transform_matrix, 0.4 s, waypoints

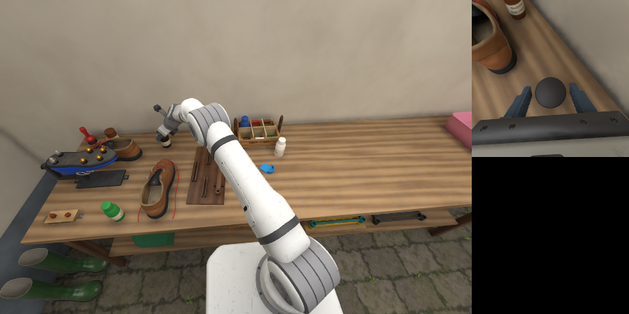R 753 461 82, 30 55 -78, 88 -48 0, 64. Base. Head -5 50. Camera 1 144 761, 64 -6 -77, -9 -100 0
matrix: 0.375 0.878 0.296 0.753 0.684 -0.478 0.551 0.461 0.625 -0.004 -0.780 0.082; gripper: 0.064
base: 0.000 0.000 0.000
head: -0.086 0.874

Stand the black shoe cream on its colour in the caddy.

matrix: 0.375 0.878 0.297 0.753 0.684 -0.478 0.551 0.461 0.626 -0.004 -0.780 0.083; gripper: 0.045
